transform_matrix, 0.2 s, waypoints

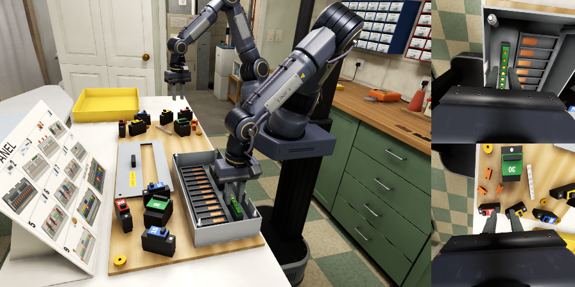R 433 -190 150, -1 -1 -100, 95 31 -1, 28. L 377 454 59, 0 0 -100, 100 1 0, 22. Base. Camera 613 1008 532, -27 -85 -45, -96 27 6
right matrix: -0.315 0.949 -0.009 0.433 0.949 0.315 -0.006 -0.190 -0.003 -0.010 -1.000 0.150; gripper: 0.028
left matrix: -0.013 1.000 0.002 0.377 1.000 0.013 0.000 0.454 0.000 0.002 -1.000 0.059; gripper: 0.022
base: 0.000 0.000 0.000

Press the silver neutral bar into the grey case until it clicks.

right matrix: -0.421 0.907 -0.001 0.473 0.907 0.421 -0.001 -0.151 -0.001 -0.001 -1.000 0.129
left matrix: -0.030 1.000 0.001 0.375 1.000 0.030 -0.001 0.454 -0.001 0.001 -1.000 0.082
